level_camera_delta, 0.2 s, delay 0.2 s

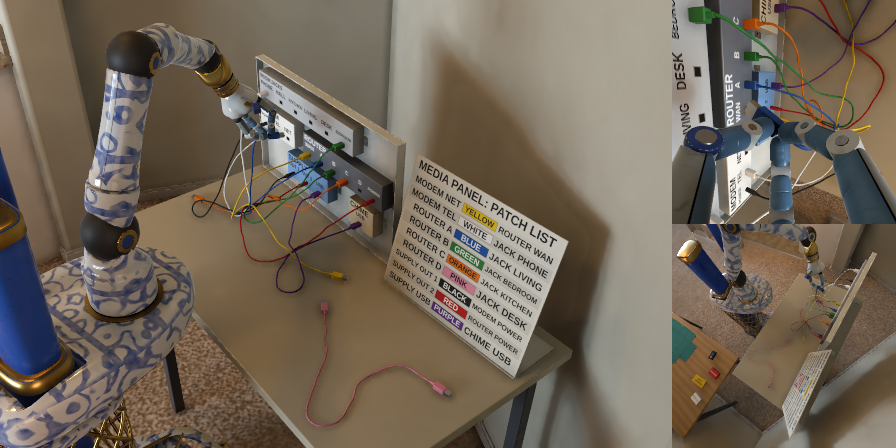R -176 935 1609, 47 87 14, -87 48 -11, 5, tips 0 -19 146, 6 0 143, -7 0 143. Base. Camera 2030, 0 60 80, 100 0 0

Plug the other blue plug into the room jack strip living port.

R543514558503453498501t500501500i486498491m514496491 B500500500
